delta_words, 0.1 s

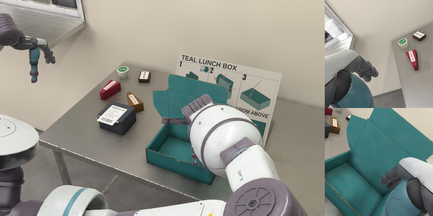R 79 835 890, 0 100 0, 22 0 98, 119, tips 21 -14 152, 30 130 154, 6 130 155. L -508 747 1264, 0 100 0, -22 0 -98, 119, tips 22 14 152, 30 -130 154, 6 -130 154. Base. Camera 1023, -3 61 79, 100 5 0

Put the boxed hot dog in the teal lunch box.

R right 0 L right 0 tipaway 0 B512510437
